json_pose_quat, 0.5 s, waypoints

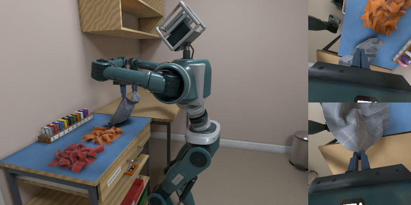R 464 -202 1009, 0 0 -100, 98 18 0, 9. L 425 11 1025, 2 -4 -100, 98 22 1, 2. Base. Camera -217 1005 1303, 38 -88 -27, -92 -39 -2
{"right": {"position": [0.464, -0.202, 1.009], "rotation": [0.001, 0.639, 0.770, 0.001], "gripper": 0.009}, "left": {"position": [0.425, 0.011, 1.025], "rotation": [0.020, 0.624, 0.781, -0.010], "gripper": 0.002}, "base": [0.000, 0.000, 0.000]}

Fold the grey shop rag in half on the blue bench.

{"right": {"position": [0.459, -0.218, 1.057], "rotation": [-0.002, 0.669, 0.744, -0.001], "gripper": 0.004}, "left": {"position": [0.429, 0.004, 1.064], "rotation": [0.002, 0.663, 0.749, -0.005], "gripper": 0.000}}
